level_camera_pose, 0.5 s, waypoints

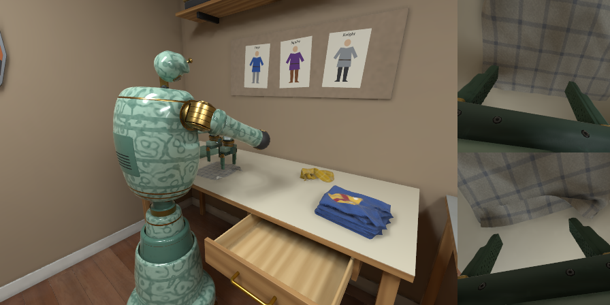R -4 449 1237, 0 100 -1, 61 0 79, 100. L -98 453 1387, 0 100 -1, -63 -1 -77, 100. Base. Camera 1320, 0 29 96, 100 1 0
R499612559500600499561500579100 L476613597500600499437499423100 B500500500

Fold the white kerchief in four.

R497623559500600500560500580100 L472622586499600499439499420100
